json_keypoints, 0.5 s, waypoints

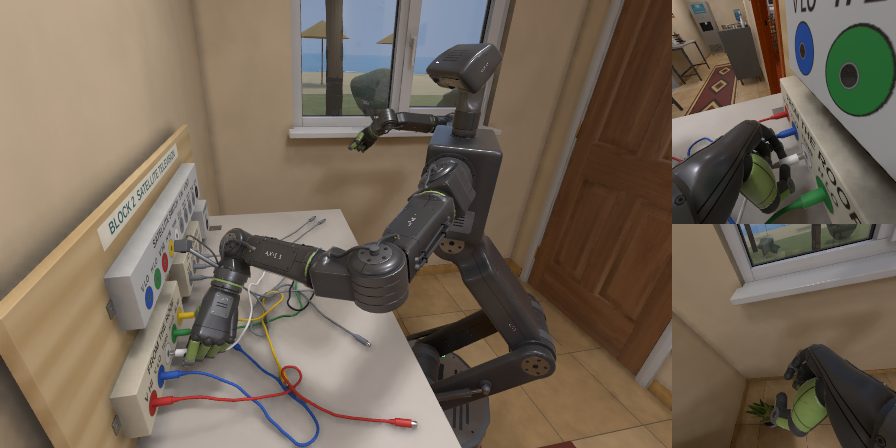R 454 -411 207, 64 31 -70, 26 -95 -18, 10, tips 17 29 107, 17 65 108, 7 44 74, -10 40 66, -21 40 59. L 443 617 60, 41 26 -87, 53 -85 0, 1, tips 18 -35 106, 19 -57 108, 6 -45 62, -10 -43 55, -22 -42 50. Base. Camera 50 960 574, 28 -85 -45, -95 -32 3
{"right": {"points": [376.9, -447.5, 291.3, 450.1, -396.3, 209.7, 458.1, -425.1, 204.4], "thumb": [17.3, 29.1, 106.7], "index": [17.4, 65.3, 108.1], "middle": [6.6, 43.5, 74.4], "ring": [-10.0, 40.1, 66.3], "little": [-21.1, 39.5, 59.3]}, "left": {"points": [393.9, 585.3, 165.2, 448.9, 607.9, 60.4, 437.8, 625.7, 60.5], "thumb": [17.5, -35.0, 105.9], "index": [19.3, -56.8, 107.9], "middle": [6.3, -45.2, 62.1], "ring": [-9.9, -43.5, 55.3], "little": [-21.9, -42.4, 50.3]}, "base": [0.0, 0.0, 0.000]}

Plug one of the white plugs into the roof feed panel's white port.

{"right": {"points": [376.5, -447.9, 291.4, 449.6, -396.4, 209.9, 457.6, -425.5, 204.5], "thumb": [18.1, 28.8, 106.6], "index": [17.3, 65.1, 108.1], "middle": [6.6, 43.6, 74.6], "little": [-20.8, 39.6, 59.5]}, "left": {"points": [402.4, 590.2, 167.2, 457.1, 613.1, 62.4, 446.5, 630.1, 62.5], "thumb": [17.4, -44.0, 101.8], "index": [20.3, -46.8, 102.8], "middle": [6.3, -44.4, 62.7], "ring": [-10.1, -43.7, 55.2], "little": [-21.3, -42.0, 50.5]}}
